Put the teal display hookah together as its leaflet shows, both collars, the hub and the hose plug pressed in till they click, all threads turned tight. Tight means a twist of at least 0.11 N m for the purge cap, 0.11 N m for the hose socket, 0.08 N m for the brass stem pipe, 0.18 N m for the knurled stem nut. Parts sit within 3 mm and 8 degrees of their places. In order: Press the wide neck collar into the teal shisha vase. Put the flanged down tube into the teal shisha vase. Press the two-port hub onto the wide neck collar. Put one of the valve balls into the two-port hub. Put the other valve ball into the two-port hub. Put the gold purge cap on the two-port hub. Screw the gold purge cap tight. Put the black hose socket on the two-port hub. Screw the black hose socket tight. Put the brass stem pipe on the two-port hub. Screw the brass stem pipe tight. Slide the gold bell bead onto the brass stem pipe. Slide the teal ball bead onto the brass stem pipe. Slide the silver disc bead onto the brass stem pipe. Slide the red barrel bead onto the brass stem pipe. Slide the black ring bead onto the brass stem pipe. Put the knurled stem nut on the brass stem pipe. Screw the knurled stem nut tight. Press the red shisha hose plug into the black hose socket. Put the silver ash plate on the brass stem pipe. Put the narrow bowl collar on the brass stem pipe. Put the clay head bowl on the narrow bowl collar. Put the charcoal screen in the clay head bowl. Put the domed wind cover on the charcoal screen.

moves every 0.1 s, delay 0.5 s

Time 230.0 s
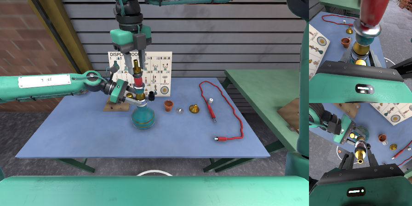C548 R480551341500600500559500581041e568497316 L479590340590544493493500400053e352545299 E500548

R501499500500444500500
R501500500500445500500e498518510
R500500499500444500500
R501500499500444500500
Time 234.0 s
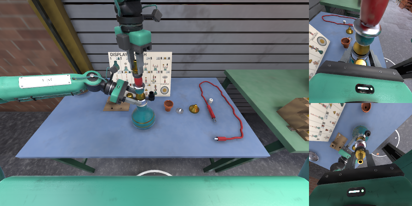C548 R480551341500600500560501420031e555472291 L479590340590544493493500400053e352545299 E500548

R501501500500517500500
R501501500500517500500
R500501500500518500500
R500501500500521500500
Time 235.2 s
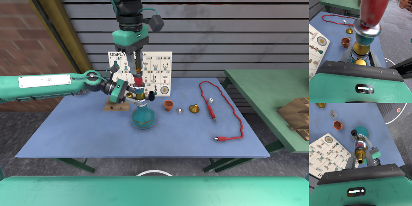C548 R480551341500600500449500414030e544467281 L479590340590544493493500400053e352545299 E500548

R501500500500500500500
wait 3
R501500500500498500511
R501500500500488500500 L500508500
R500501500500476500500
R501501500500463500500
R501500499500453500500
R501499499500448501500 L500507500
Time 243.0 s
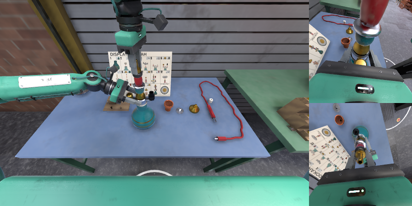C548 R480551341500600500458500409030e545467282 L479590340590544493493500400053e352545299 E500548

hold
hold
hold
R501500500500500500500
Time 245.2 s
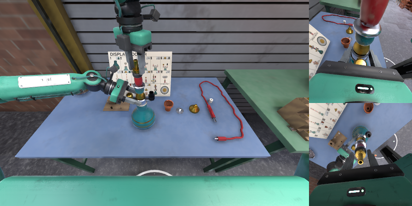C548 R479552341500600500590500456042e562480302 L479590340590544493493500400053e352545299 E500548

R501499499500450500500
R501500500500459500500
R501500500500472500460
R501500499500496500460
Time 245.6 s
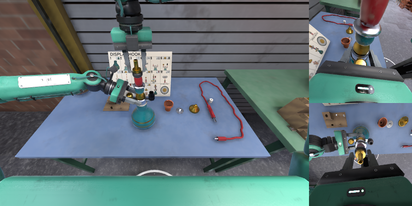C548 R479552341500600500596500530042e566489310 L479590340590544493493500400053e352545299 E500548

R501500499500518500460e499492494
R501500500500535500490
R500500500500545500490
R501500500500550500490
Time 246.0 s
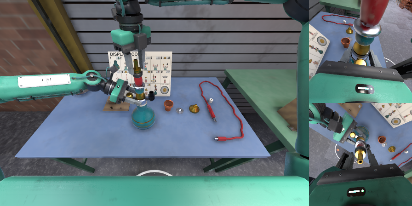C548 R479551341500600500562500578042e568495315 L479589340590544493493500400053e352545299 E500548

R501500500500550500500e492481483
R501501500500549500500
R501501500500547499500
R501501500500537499500
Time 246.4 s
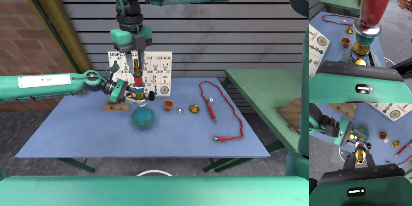C548 R479551341500600500590500544030e567490311 L479590340590544493493500400053e352545299 E500548

R501501500500526500500
R501501500500520500500
R501501500499518500500
R501501500499518500500
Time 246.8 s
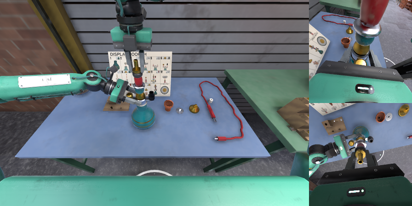C548 R479551341500600500597500474030e564483304 L479590340590544493493500400053e352545299 E500548

R501501500500519499500e492492491
R501501500500519499500
R501501500500518499500
R501501500500518500500 L500508500
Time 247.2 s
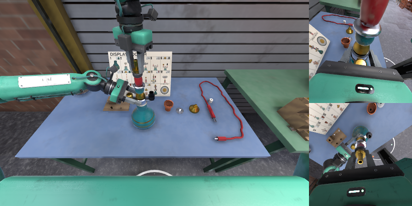C548 R479551341499600500582500443030e562479301 L479590340590544493493500400053e352545299 E500548

R501501499500519500500
R501501500499519500500
R501501500499518499500
R501501500499513499500
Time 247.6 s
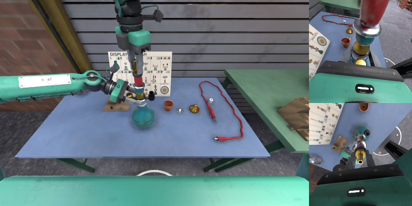C548 R480551341500600500563500423030e559476297 L479590340590544493493500400053e352545299 E500548

R501501499500509500500
R501501500500507500500
R501501500500506500500 L500507500
R501501500499506500500
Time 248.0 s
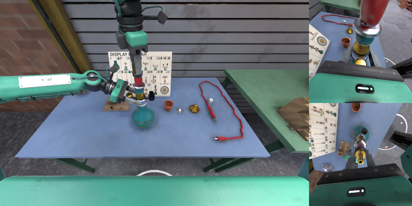C548 R479551341500600500540500408030e556474294 L479590340590544493493500400053e352545299 E500548

R501501500500506500500
R501501499500506500500
R501501500500506500500
R501501500500506500500
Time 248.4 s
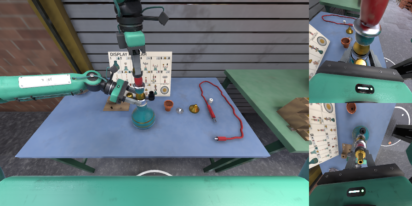C548 R480551341500600500529500404030e555473292 L479590340590544493493500400053e352545299 E500548

R501501500500506500500
R501501500500506500500
R501501500500507500500
R501501500500507500500
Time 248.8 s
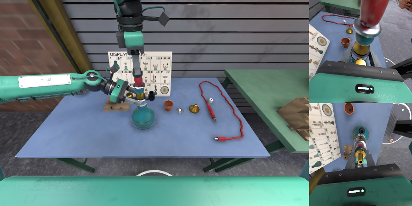C548 R480551341500600500520501402030e555472291 L479590340590544493493500400053e352545299 E500548

R501501500500506500500
R501501500499506500500
R501501500499506500500
R500501499500506500500
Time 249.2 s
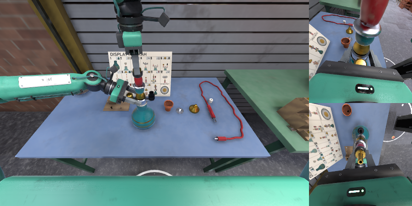C548 R480551341500600500511500401030e554471290 L479590340590544493493500400053e352545299 E500548

R501500500500499500500
hold
hold
hold
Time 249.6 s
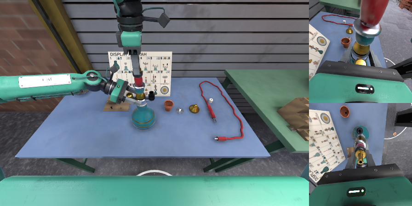C548 R480551341500600500502500400030e553471289 L479590340590544493493500400053e352545299 E500548

hold
R501500500500504500500
R501500500500509500500
R501500500500511500500
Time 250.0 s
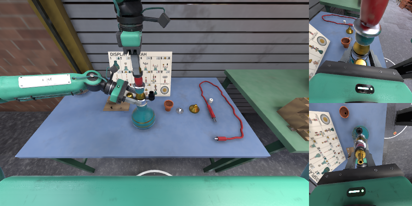C548 R480551341500600500502500400030e553471289 L479590340590544493493500400053e352545299 E500548

R501500500500511500500
R501500500500508500500
hold
hold
R501500500500501500511
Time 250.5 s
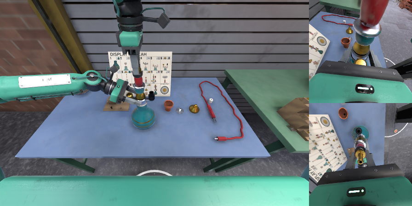C548 R480551341500600500492500400030e552470288 L479590340590544493493500400053e352545299 E500548

hold
hold
hold
R501497499
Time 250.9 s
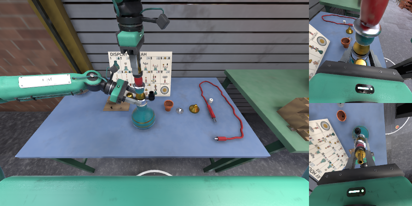C548 R480551341500600500486500401030e551470287 L479590340590544493493500400053e352545299 E500548

R501486499
R502475499500500501506
R510476497500499502500
R521487494500499503500
R532507491500499505500
